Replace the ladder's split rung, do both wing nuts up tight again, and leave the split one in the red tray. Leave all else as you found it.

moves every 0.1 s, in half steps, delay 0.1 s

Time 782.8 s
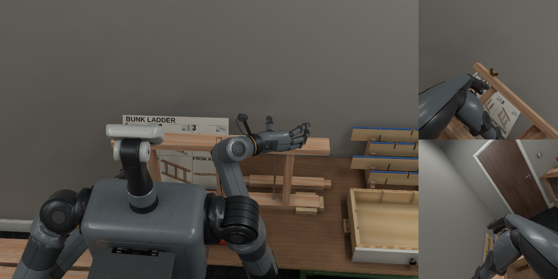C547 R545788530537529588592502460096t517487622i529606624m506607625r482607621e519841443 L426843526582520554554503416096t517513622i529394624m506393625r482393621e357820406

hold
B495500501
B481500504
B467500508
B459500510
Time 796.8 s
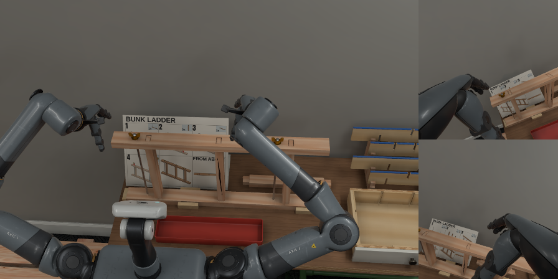C547 R506777524465592516522491597096t517487622i529606623m506607625r482607621e567787434 L406779520520598508504508400096t517513622i529394623m506393625r482393621e331779451

R500542500e499542502 L500542500e498544499
R500542500e499542502 L500542500e498542499
R500538500e499540502 L500538500e500540500
R500536500e499538502 L501536498e500540500
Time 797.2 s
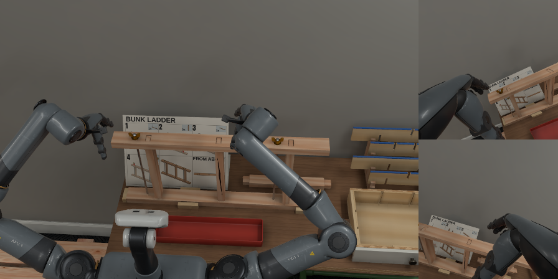C547 R506787524465592516522491597096t517487622i529606623m506607625r482607621e567796434 L406788521520598508504508400096t517513622i529394623m506393625r482393621e331788451

R498532499e498538506 L501532498e502540501
R498526499e497534507 L500526500e503534503
R500516500e498522504 L500516500e501522503
R500506500 L500508500
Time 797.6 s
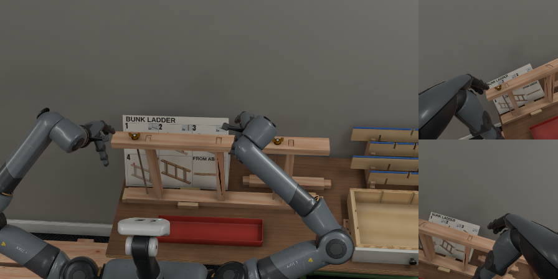C547 R506794524465592516522491597096t517487622i529606623m506607625r482607621e567804435 L406795520520598508504508400096t517513622i529394623m506393625r482393621e332796451

hold
hold
hold
hold
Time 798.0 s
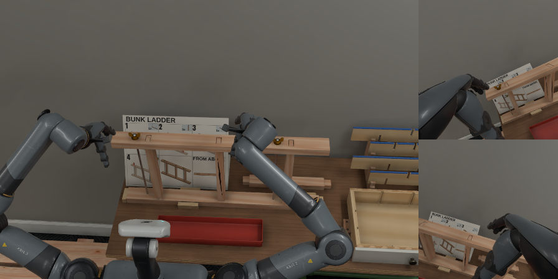C547 R506794524465592516522491597096t517487622i529606623m506607625r482607621e567805435 L406796520520598508504508400096t517513622i529394623m506393625r482393621e332797451

hold
Lm500512501r501507501
Lm500543489r503532498
Li500501500m500558465r505561475
Lm500544456r504556450
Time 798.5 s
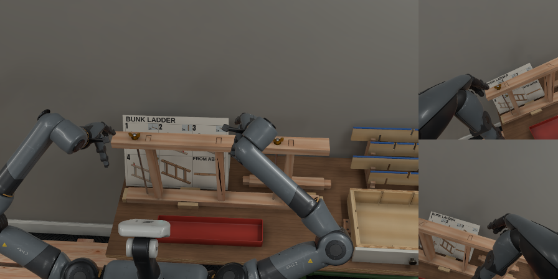C547 R506794524465592516522491597096t517487622i529606623m506607625r482607621e567805435 L406796520520598508504508400093t517513622i529394623m506411624r483405622e332797451

Lm500520466r502531454
Lr500507474
Lm500502493
Lm500500496r500500495
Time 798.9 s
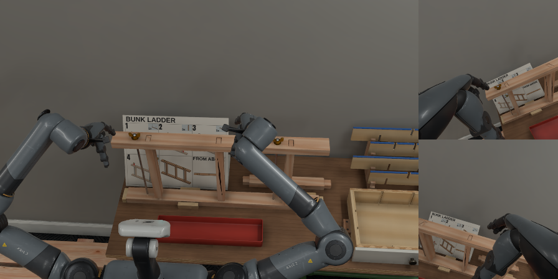C547 R506794524465592516522491597096t517487622i529606623m506607625r482607621e567805435 L406796520520598508504508400071t517513622i529395624m506456579r487460572e332797451

Rm500499500 Lm500500497r500499496
Rm500488501r501494501
Rm500457489r503467498
Ri500499500m500442465r505439475
